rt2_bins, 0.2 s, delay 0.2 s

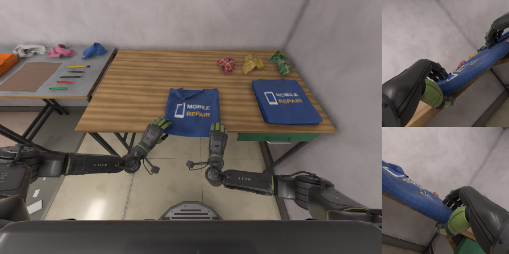R 479 -108 793, 81 -12 -57, 56 -8 82, 52, tips 15 13 124, 21 79 125, 4 79 125, -13 79 121, -28 82 109. L 484 110 802, 69 -43 -58, -49 31 -81, 51, tips 15 -14 124, 21 -80 125, 4 -80 125, -12 -80 121, -28 -78 109. Base. Head 0 55. Camera 94 1 1383, 57 0 -82, 0 -100 0

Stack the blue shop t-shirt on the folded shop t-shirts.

0 128 128 128 128 128 128 154 128 131 128 128 125 128 128 125 128 128 125 128 128 126 128 128 128 128 128 128 128 157 128 126 128 128 131 128 128 131 128 128 131 128 128 131 128 128 128 128 128 128
